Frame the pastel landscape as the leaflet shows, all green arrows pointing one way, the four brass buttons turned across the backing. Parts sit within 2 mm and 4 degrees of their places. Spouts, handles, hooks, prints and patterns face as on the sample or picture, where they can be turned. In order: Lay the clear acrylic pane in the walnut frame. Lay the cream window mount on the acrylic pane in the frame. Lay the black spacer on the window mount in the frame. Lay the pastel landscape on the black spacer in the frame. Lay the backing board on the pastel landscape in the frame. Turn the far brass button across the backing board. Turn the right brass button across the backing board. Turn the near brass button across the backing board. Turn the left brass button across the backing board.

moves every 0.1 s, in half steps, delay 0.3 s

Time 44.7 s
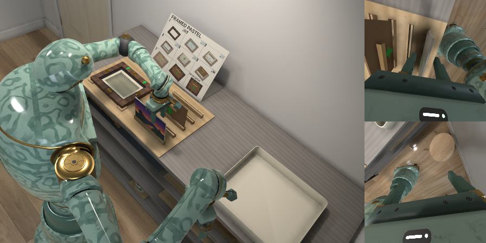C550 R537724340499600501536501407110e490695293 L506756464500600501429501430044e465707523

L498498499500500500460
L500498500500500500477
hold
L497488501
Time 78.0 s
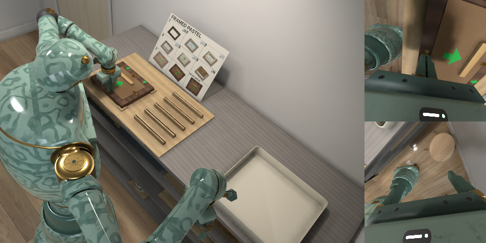C550 R537724340500600501536501407110e490695293 L444782527499600499571501571002e379701546

L504498508500430500500
L503498510500426500500
L501498509500424500500
L501498509500424500500
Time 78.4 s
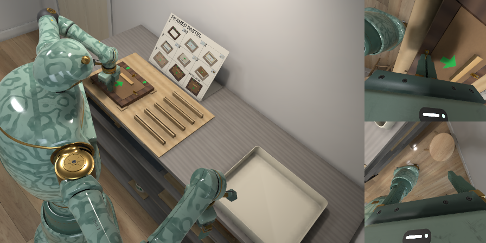C550 R537724340500600501536501407110e490695293 L445782528499600499545501589002e380701546

L498498510500422500500e495504496
L498498510500422500500e493504495
L496498509500424500500e493504495
L495498509500428500500e493502497
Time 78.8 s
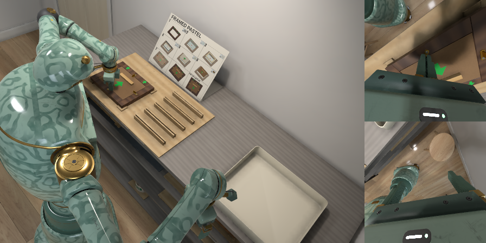C550 R537724340500600500536501407110e490695293 L445782530500600500493500600002e380700546

L495498507500438500500
L496498505500452500500
L497498503500470500500
L497498501500486500500
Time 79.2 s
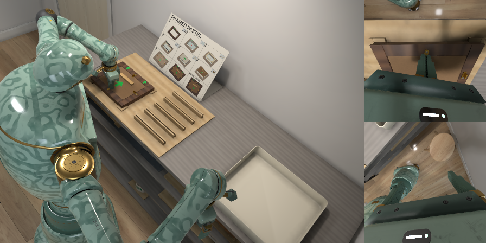C550 R537724340499600501536501407110e490695293 L445782532500600500443500582002e379701546

hold
hold
L500498500500500500520
hold
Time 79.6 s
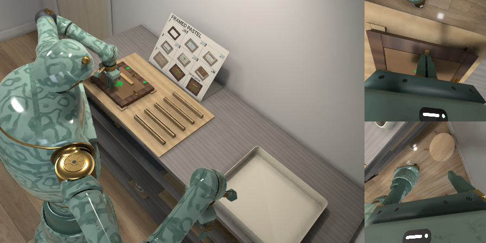C550 R537724340499600501536501407110e490695293 L444782532500600500429500571002e378701546

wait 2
L498498499
L497484501
L496470509
L489468536
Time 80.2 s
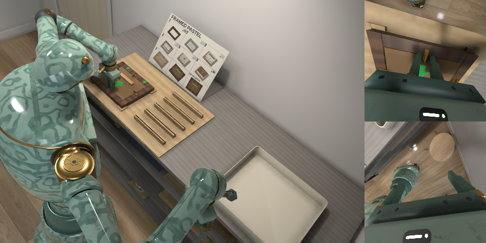C550 R537724340500600501536501407110e490695293 L444782532500600500429500571022e378701546

L479476567e465506480
L472486586e466508483
L471496594e475508486
L471504589e486508491
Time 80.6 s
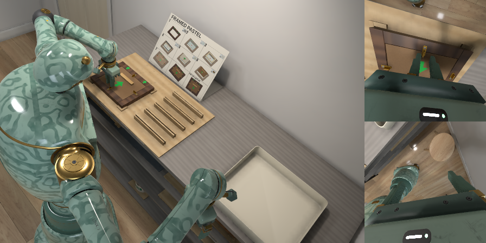C550 R537724340499600501536501407110e490695293 L443777535500600500429500571022e375701544

L474512582
L481520561
L488526538
L494524515
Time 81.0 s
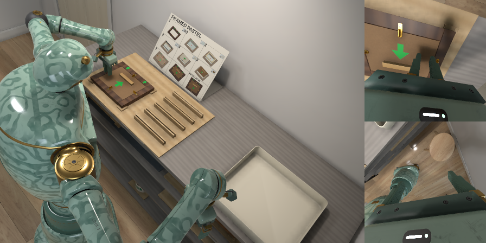C550 R537724340499600501536501407110e490695293 L438776554500600500429500571022e369703541

L498518506
hold
L501502498
L501500498
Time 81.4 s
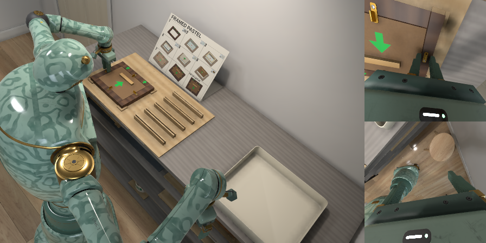C550 R537724340499600501536501407110e490695293 L435781563500600500429500571022e370703542

hold
hold
L500500500500502500478
hold
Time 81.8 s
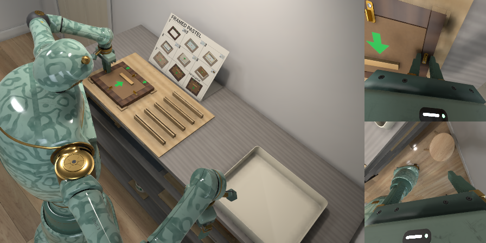C550 R537724340500600501536501407110e490695293 L435782563500600500429500571022e370703542

hold
hold
L500498500500498500500
L501498498500486500500
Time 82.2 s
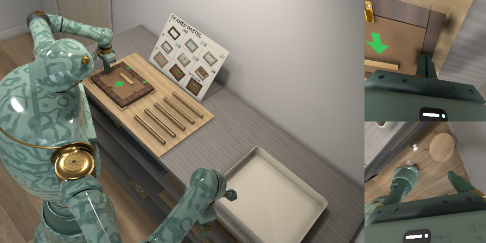C550 R537724340500600501536501407110e490695293 L435782563499600500430500571002e370703542

L501498496500470500500
L504498495500452500500
L506498496500436500500
L508498496500428500500
L510498497500424500500e507500503
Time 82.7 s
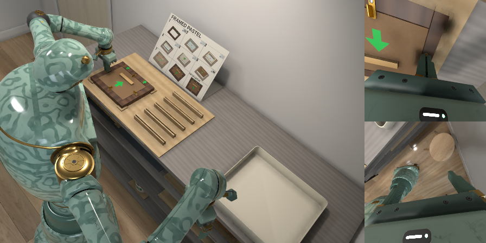C550 R537724340499600500536501407110e490695293 L435782563499600500423499564002e370702542

L509498499498424499500e507504503
L510498502498424499500
L508498501500422500500
L508498501500422500500
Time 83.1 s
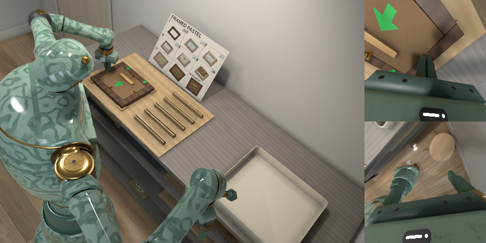C550 R537724340500600500536501407110e490695293 L436782562499600501402499520002e372702543

L507498503501426498500
L507498505501430498500
L507498505501444498500
L505498504500460500500
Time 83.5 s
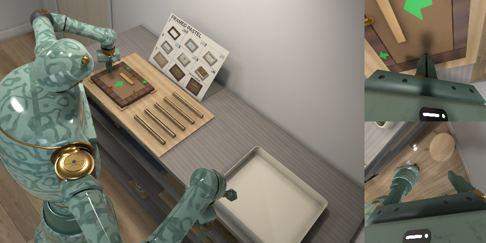C550 R537724340500600500536501407110e490695293 L438782562498600500406498466002e374701544

L502498501500480500500
L500498500
hold
hold
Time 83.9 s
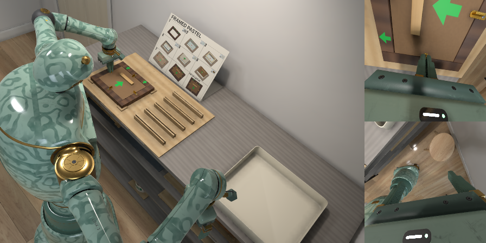C550 R537724340500600501536501407110e490695293 L439782563499600500427499431002e375701544

hold
hold
L501496498
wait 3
L500498500500498500540
L500498500500498500540
L500498500500500500533
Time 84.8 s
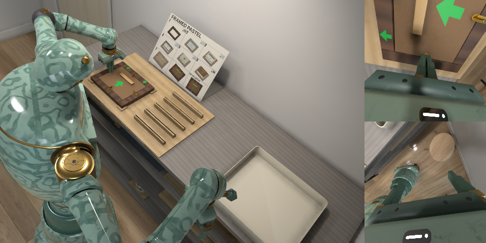C550 R537724340500600500536501407110e490695293 L439782563499600500429499430002e375701544

hold
hold
hold
L498490499
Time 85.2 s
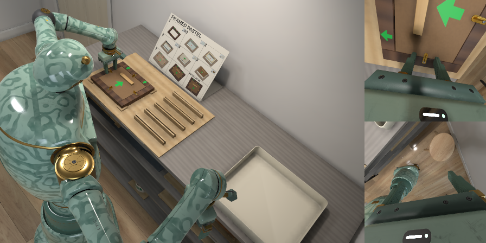C550 R537724340500600501536501407110e490695293 L440782563499600500429499429050e375701545

L498474499
L495452496e481504489
L493432491e473506488
L486418486e470506484
L480410480
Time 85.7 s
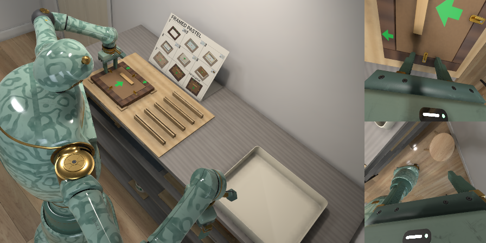C550 R537724340499600500536501407110e490695293 L440780563499600500429499429050e374701544

L479412477
L478422479
L481436482
L486452486
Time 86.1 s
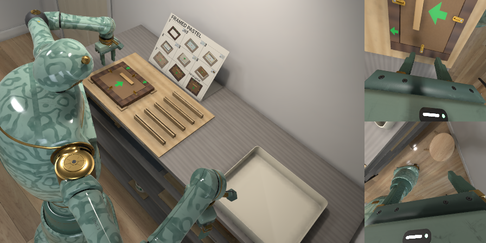C550 R537724340500600501536501407110e490695293 L437763560499600501429500429050e368702541

L490468492
L495480496
L497490497
L499496497
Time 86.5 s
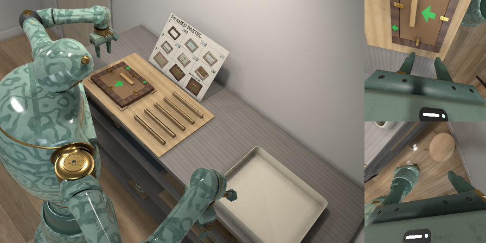C550 R537724340499600500536501407110e490695293 L433750557499600501429500429050e364700539

hold
hold
hold
hold
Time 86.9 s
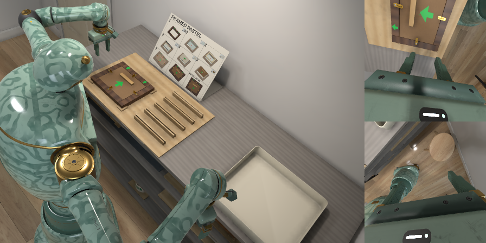C550 R537724340499600501536501407110e490695293 L433747556499600501429500429050e364700538

hold
hold
hold
hold
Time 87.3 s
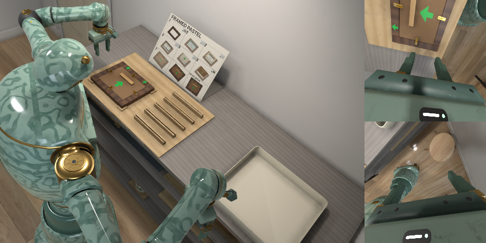C550 R537724340500600501536501407110e490695293 L433747556499600501429499429050e364700538

hold
hold
hold
hold
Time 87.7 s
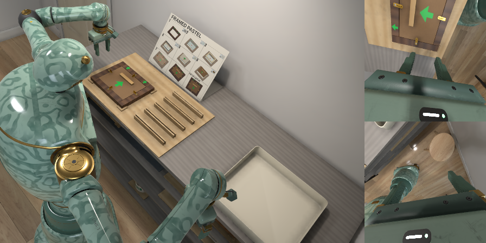C550 R537724340500600501536501407110e490695293 L433747556499600501429499429050e364700538

done
